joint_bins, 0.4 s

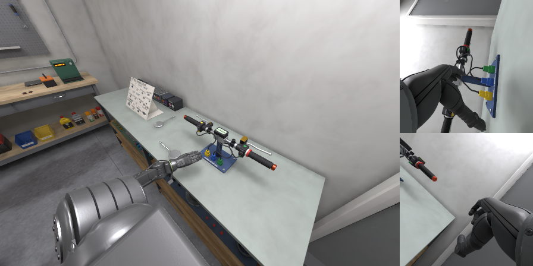R joints 5 75 -62 135 -57 -50 110, 390 -211 159, 62 16 -77, 74 19 64, 31, tips 12 9 91, 13 69 91, 5 36 62, -8 34 55, -18 32 50. L joints -28 41 10 91 -15 27 14, 440 422 86, 83 16 -54, -49 67 -55, 81, tips 13 18 99, 18 -94 101, 4 -96 101, -10 -97 99, -24 -94 81. Torso joints 872. Base. Head 43 40. Camera 113 59 692, 56 53 -64, 69 -73 0

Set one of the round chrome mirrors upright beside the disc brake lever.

128 128 128 128 128 128 128 99 128 128 128 128 128 128 128 128 128 128 128 128 128 128 128 103 115 150 156 138 74 135 255 129 124 131 128 128 128 128 127 128 128 128 128 128 128 128 128 128 128 128 128 128
